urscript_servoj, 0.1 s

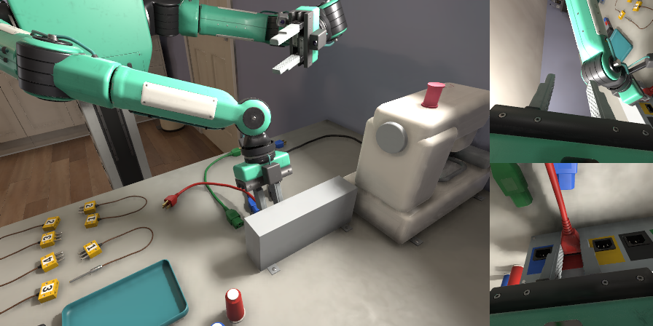R joints 84 -14 -110 41 -99 64 -112, 751 134 63, 34 -4 -94, 11 99 0, 26. L joints 67 60 -60 91 147 -55 24, 652 239 353, 20 -96 -20, -9 18 -98, 48. Torso joints 573. Camera 1072 -150 466, -69 48 -54, 60 80 -5
servoj([1.4634, -0.2434, -1.9243, 0.7082, -1.7254, 1.1246, -1.9633]) # right
rq_move(195) # right
servoj([1.1694, 1.0470, -1.0466, 1.5968, 2.5650, -0.9546, 0.4120]) # left
rq_move(144) # left
set_torso([0.573])

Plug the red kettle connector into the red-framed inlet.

servoj([1.4677, -0.2398, -1.9263, 0.7264, -1.7271, 1.1281, -1.9494]) # right
rq_move(116) # right
servoj([1.1687, 1.0492, -1.0460, 1.6005, 2.5650, -0.9529, 0.4123]) # left
